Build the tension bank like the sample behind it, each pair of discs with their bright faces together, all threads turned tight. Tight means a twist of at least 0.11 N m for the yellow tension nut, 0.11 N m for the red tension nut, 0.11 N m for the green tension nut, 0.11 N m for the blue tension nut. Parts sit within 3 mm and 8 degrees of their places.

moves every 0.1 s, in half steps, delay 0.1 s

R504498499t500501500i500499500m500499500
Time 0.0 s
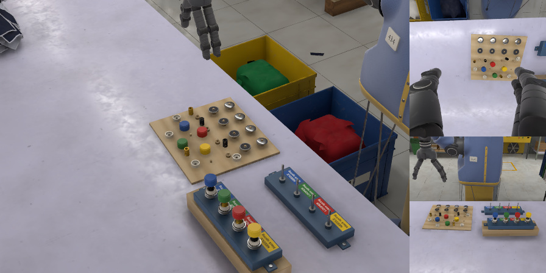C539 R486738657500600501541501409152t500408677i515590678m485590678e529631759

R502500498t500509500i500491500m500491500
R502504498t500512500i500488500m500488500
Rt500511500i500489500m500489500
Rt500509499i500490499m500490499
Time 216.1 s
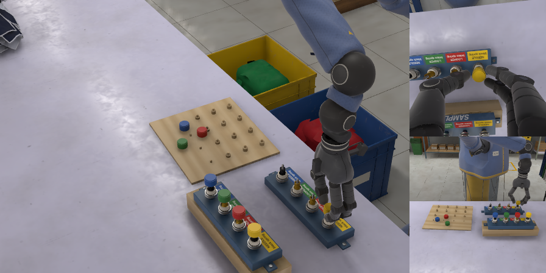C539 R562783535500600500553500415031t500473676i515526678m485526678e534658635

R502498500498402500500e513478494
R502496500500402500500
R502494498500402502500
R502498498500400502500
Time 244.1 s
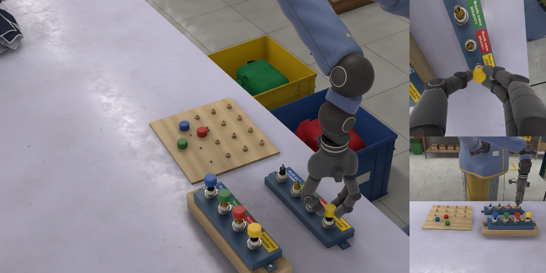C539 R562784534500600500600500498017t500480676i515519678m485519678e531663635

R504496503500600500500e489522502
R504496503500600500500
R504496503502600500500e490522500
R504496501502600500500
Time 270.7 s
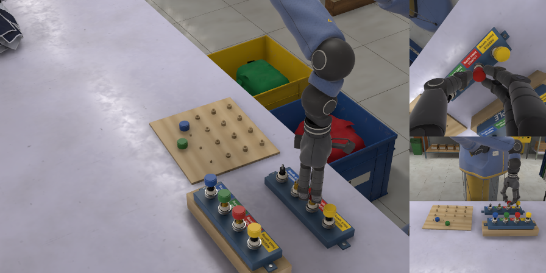C539 R555783549500600500451500413019t500479677i515521678m485519678e528663650

R504496501500522500500t500498500i500503500m500503500
R502498500t500497500i500504500m500504500
Rt500496500i500504500m500504500
hold
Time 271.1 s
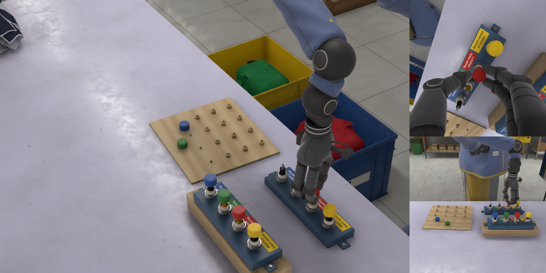C539 R554782549500600500443501418025t500476677i515524678m485523678e528662650

Rm500502500
R504496501500490502500t500499500
R502496502500460500500m500501500
R502498502498430500500e508484502
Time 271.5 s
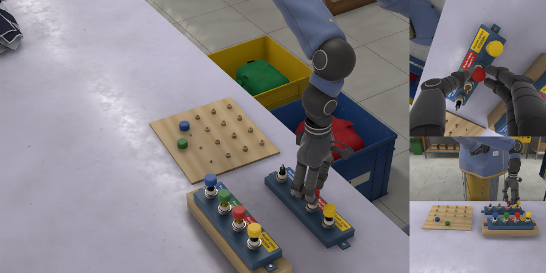C539 R555782549500600500448500415030t500473677i515526678m485525678e528662650

R502498502498412500500
R502496500500404502500
R500496500500402502500
R500496500498402500500
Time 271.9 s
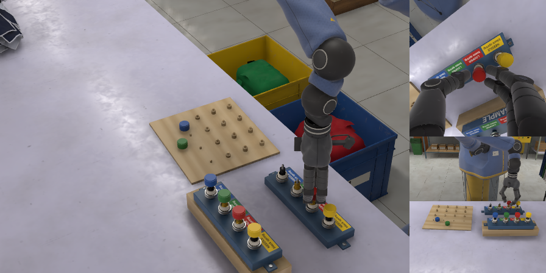C539 R554783549500600500518500402030t500473677i515526678m485526678e531656649

R500496502500402500500
R502496500500400500500
R502496498500400500500
R502496498498402500500
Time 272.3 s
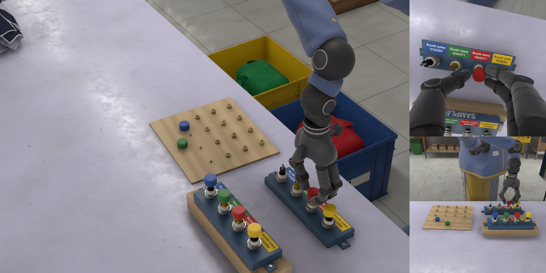C539 R554782549500600500573500431030t500473677i515526678m485526678e534652648

R502496500498402502500e507490495
R502498500498400502500
R502498498500400500500
R502496498500402500500
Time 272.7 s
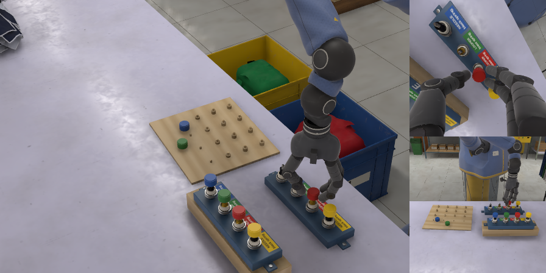C539 R554783548500600500600500505030t500473677i515526678m485526678e537648647

R504496499500402502500
R504496501498402502500
R504496501498400500500e511488494
R504496501500398500500
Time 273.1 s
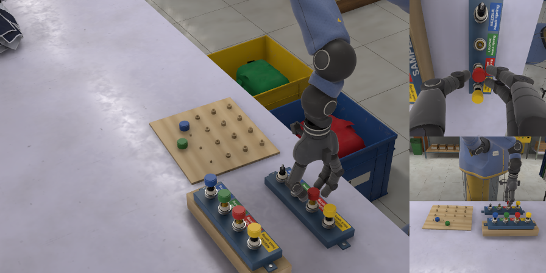C539 R554782548500600500578500563030t500473677i515526678m485526678e540643646

R504498499500398500500
R506496499498398500500
R506496501498396500500
R505496503498396502500e514484491
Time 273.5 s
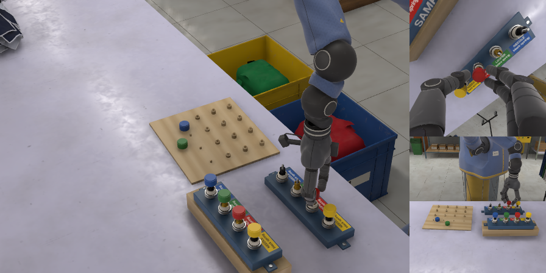C539 R554783548501600500515500599030t500473677i515526678m485526678e545638643

R504496503500396502500
R504496501500396500500
R504496501498396500500
R505496503498396500500
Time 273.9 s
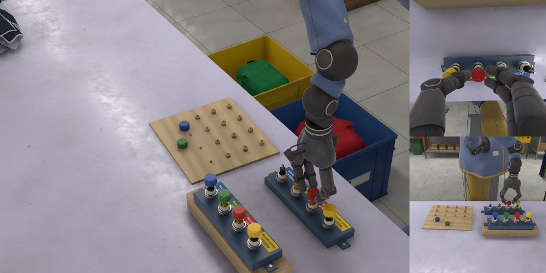C539 R555782548500600500435500576030t500473677i515526678m485526678e550633641

R503498505498396500500
R504496503500396500500
R504496503500398502500
R504496503498404502500t500506500i500494500m500495500e509492494
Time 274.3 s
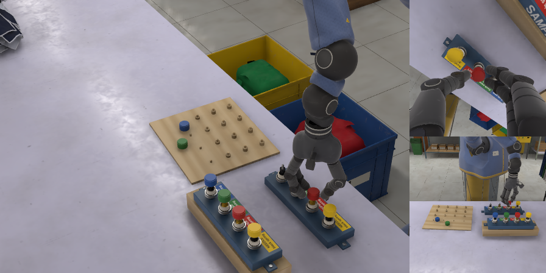C539 R555782548500600500402500520030t500473677i515526678m485526678e556627638

R504496503498426500500e480520510
R499498504500452500500t500506500i500494500m500495500e462536517
R500498502500478500500i500499500m500495500
R502498500t500504498i500497499m500498499
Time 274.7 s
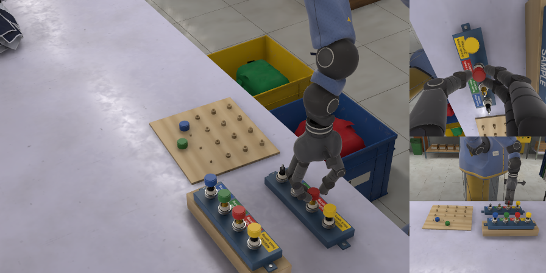C539 R555782549500600500404500473022t500477678i515521679m485521678e552630641

Rt500510496i500495498m500496498
Rt500514495i500491497m500493497
R502496500500510500500t500513495i500491497m500492497
R502496500500538500500e469532510
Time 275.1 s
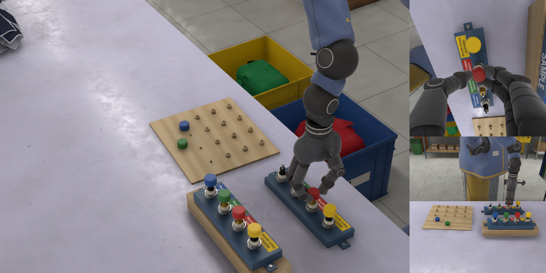C539 R555783549500600500404500473019t500479677i515521678m485520678e552630641

R502496498500566500500e431574527
R500496500500584500500i500491497e429582529
R500496500500592500500
R502496498502594500500
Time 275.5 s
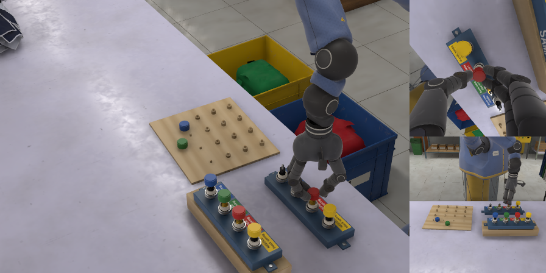C539 R555783548501600500404501529019t500478677i515520678m485519677e540643646

R502496498502594500500
R500496498502594500500e492512498
R500496500500596500500
R500496500500598500500
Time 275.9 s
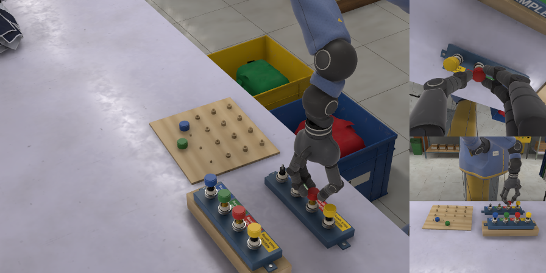C539 R555783548501600500438500578019t500479676i515520678m485519677e539645646

R500496502502598500500
R500496502502598500500e484524501
R500496502502600500500
R500496502502600500500
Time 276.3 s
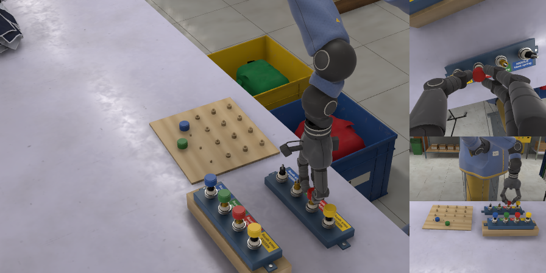C539 R554783548501600500504500600019t500479676i515520678m485519677e536650648

R500496502502598500500e485524501
R500496502502598500500
R499496504500600500500
R501496504502600502500e485524505
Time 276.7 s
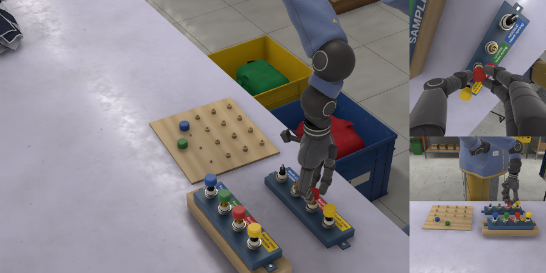C539 R554783548501600500569500572018t500479676i515520678m485520677e533654649

R501496504502598500500
R501496504502598500500
R503496505500598500500
R503496505500598500500e487524504
